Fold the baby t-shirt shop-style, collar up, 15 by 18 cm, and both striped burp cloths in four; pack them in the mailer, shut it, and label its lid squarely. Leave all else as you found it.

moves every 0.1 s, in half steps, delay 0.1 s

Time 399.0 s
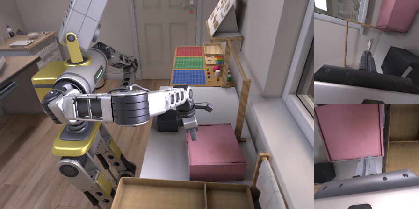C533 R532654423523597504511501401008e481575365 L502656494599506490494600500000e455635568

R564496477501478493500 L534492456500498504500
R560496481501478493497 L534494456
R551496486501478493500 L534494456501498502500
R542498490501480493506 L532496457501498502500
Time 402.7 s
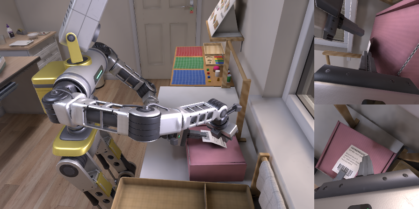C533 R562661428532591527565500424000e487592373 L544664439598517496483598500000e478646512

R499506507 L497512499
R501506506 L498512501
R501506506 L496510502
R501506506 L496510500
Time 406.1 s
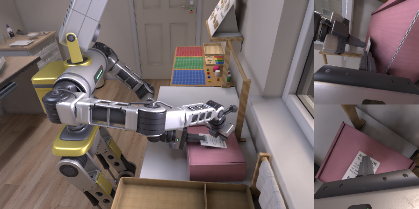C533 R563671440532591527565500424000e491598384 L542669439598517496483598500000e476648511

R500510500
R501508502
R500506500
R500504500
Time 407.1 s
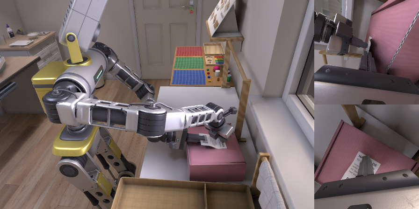C533 R563673440532591528565500424000e491599385 L542669439598517496483598500000e476648511

hold
R500504500
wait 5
L500500500500502500507
L500498500
L500498500500500500505
L500498500
L500500500500500500504
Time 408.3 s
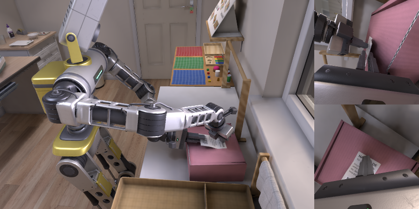C533 R563673440532591527565500424000e491599385 L542669439598517496483598501009e476648512

L500500500
hold
hold
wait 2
L498498501
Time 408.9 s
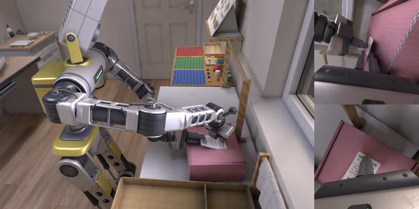C533 R563673440532591527565500424000e491599385 L542669439598517496483598501013e476648512

L494498501
L489498501
L485498501e503498501
L482498500
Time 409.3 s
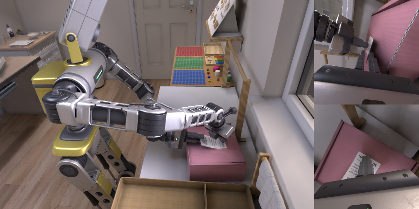C533 R563673440532591527565500424000e491599385 L540668439598517496483598501013e476648512

L480496501500498500500
L479498502
L479496499
L480496501
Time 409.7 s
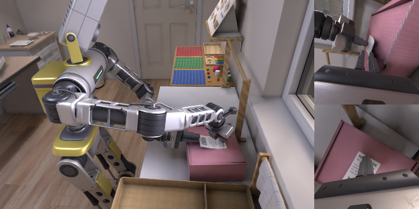C533 R563673440532591527565500424000e491599385 L536667440598518497482598500013e475649513

L479496502
L479496502
L480496501
L483496502
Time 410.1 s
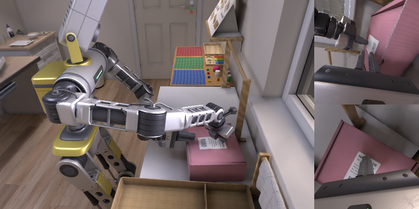C533 R563673440532591527565500424000e491599385 L532666440598518496482598500013e474649513

L485496501
L488498499
L493498499
hold
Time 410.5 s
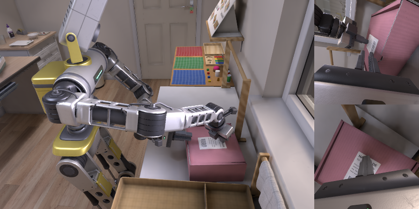C533 R563673440532591527565500424000e491599385 L528666440598518497483598501013e473650514

hold
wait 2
R498504501 L496500502
R496504500 L492500502500500500503
R493504499 L486500503
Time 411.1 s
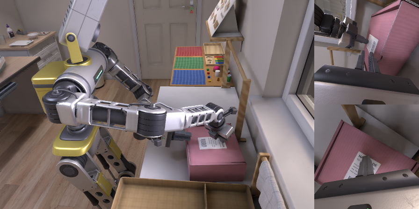C533 R563673440532591527565500424000e491599385 L528665440598518497483598500013e473650514

R491504500 L482498504500500500503
R489504501 L479498506
R488504499 L477498507500500500503
R487504500 L476498505
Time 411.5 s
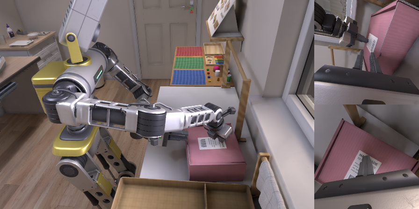C533 R562673440532591528565500424000e491598383 L523665441598518496482598500022e472652515

R488506499 L476500505
R488506499 L476498505e499502503
R486506498 L476498505500500500505
R487506500 L476498505
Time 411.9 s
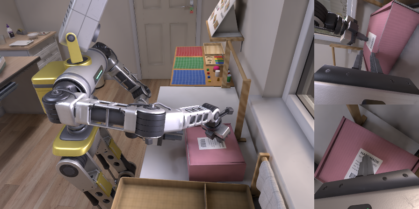C533 R560673440533590528565500424000e490597382 L518665442598518496482598500022e471652516

R487506500 L474500506
R487506500 L478498504
R488506499 L482498504500498500503
L487500504
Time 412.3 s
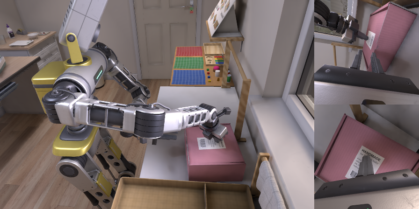C533 R557673440533590528565500424000e490596380 L513664443598518496482598500027e469654517

R495506498 L490500503
hold
R496506500
hold
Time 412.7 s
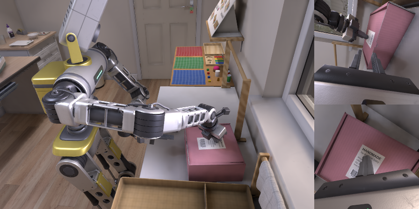C533 R556673440533590528565500424000e490596380 L510664444598518497482598500030e468654517

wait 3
R496506500
R493506499
R488506499
R485506501
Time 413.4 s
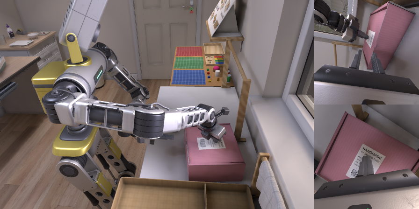C533 R555673440533590528565500424000e490596379 L510664444598518497482598500030e468654517

R482506500
R482506500501500502500
R482506500
R482506500
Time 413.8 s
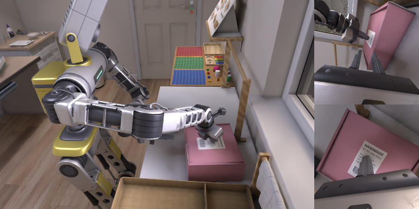C533 R553673440533590528565500424000e489595377 L510664444598518497482598500030e468654517

R482506500
R479506499
R479506499
R482506500
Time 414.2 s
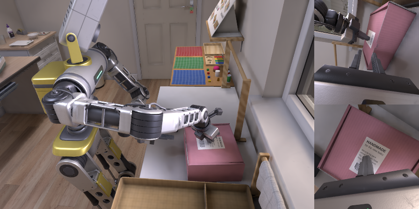C533 R549673440533590528565500424000e488594376 L510664444598518497482598500030e468654517

R482506500
R480506501
R480506501
R482506500e499492498
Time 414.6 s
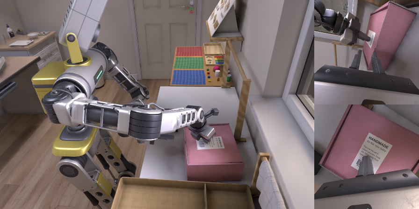C533 R545673441533590528565500424000e488592374 L510664444598518497482598500030e468654517

R481508498
R482508500
R482508500
R482508500
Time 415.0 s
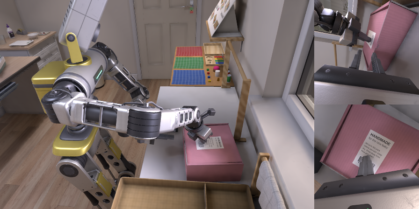C533 R542674441533590528565500424000e487591373 L510664444598518497482598500030e468654517

R487508500
R491508500
hold
hold
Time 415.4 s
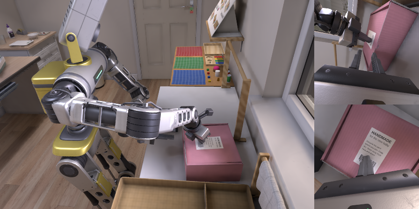C533 R540674441533590528565500424000e487590372 L510664444598518497482598500030e468654517

R496506500
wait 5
R496506500 L501498506500502500503
L500494513501502502508
R496508500 L502490521
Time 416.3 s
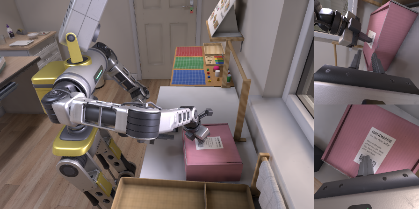C533 R540674441533590528565500424000e487590372 L511664444598518496482598500033e468654518

R493508499 L503486528501500502507
R491508500 L504484534
R491508500 L505482540501502502507
R491508500 L505482540e509484545
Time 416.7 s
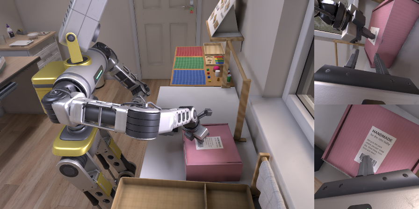C533 R539674441533590528565500424000e487590372 L511660452598519496481598501052e469652526

R491508500 L503482541499502503507e508482543
R491508500 L503480541
R489508501 L505480540501500502507
R488508499 L505482540501500502500
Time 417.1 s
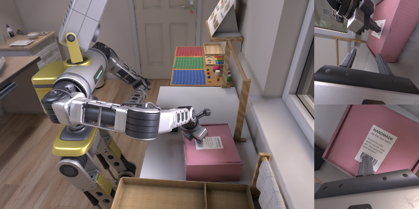C533 R538674441533590528565500424000e486590371 L512656461598521494479598501066e470648536

R490508498 L505482542501502502507
R491508500 L505480542501502502500
R491508500 L504480538499502503505
R491508500 L502484535
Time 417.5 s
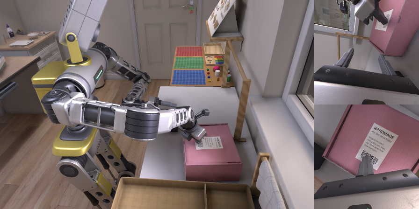C533 R537674441533590528565500424000e486590371 L513652469597522493478597502073e470645544

R491508500 L503486532501500502500
L504490525e500480527
L502494517
R496508500 L501496506
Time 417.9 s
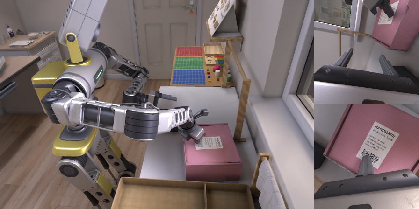C533 R536674441533590528565500424000e486590370 L513649476597524493476597503078e469641551

L501498502500500500503
hold
hold
hold
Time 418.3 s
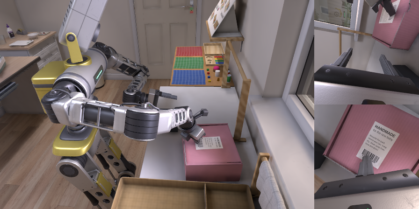C533 R535674441533590528565500424000e486590370 L513649477597524493476597502081e469640552

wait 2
R496498500
R495490498499502503510
R501480497499504503506
R506474499497508504505
R520478499497520504500
